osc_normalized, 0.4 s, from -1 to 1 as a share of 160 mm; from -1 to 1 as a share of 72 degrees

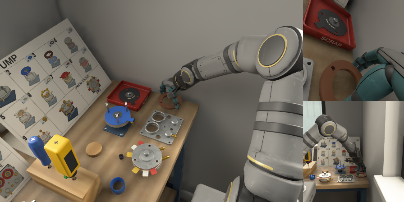R 375 -397 34, 2 -1 -100, 82 -57 2, 81, tips 12 -13 102, 18 83 105, 3 83 106. Base. Camera 143 204 638, 33 -64 -69, -90 -43 -3

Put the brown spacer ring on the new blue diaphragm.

[0.024, 0.034, 0.253, 0.000, 0.003, -0.156, -0.68, 0.000, 0.000, 0.000, 0.000, 0.000, 0.000, 0.000, 0.000, 0.000, 0.000, 0.000, 0.000]
